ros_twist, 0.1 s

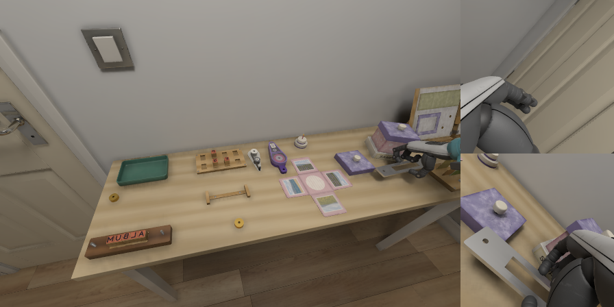R 445 -664 41, 0 -1 -100, 100 4 0, 20, tips 17 22 107, 17 70 108, 6 44 63. L 376 425 544, 99 -7 -10, -6 -99 10, 96, tips 15 12 123, 21 -106 124, 4 -106 125. Base. Head -11 44. Camera 165 -16 503, 70 -14 -70, -20 -98 0

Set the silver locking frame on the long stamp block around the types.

right_twist: {linear: {x: -0.001, y: -0.001, z: 0.025}, angular: {x: 0.00, y: 0.00, z: 0.00}}
right_gripper: {position: 0.006}
right_thumb: {thumb_x: 0.000, thumb_y: 0.000, thumb_z: 0.000}
right_index: {index_x: 0.000, index_y: 0.000, index_z: 0.000}
right_middle: {middle_x: 0.000, middle_y: 0.000, middle_z: 0.000}
left_twist: {linear: {x: 0.000, y: 0.000, z: 0.000}, angular: {x: 0.00, y: 0.00, z: 0.00}}
left_gripper: {position: 0.096}
left_thumb: {thumb_x: 0.000, thumb_y: 0.000, thumb_z: 0.000}
left_index: {index_x: 0.000, index_y: 0.000, index_z: 0.000}
left_middle: {middle_x: 0.000, middle_y: 0.000, middle_z: 0.000}
cmd_vel: {linear: {x: 0.000, y: 0.000}, angular: {z: 0.00}}
head: {pan: 0.00, tilt: 0.00}
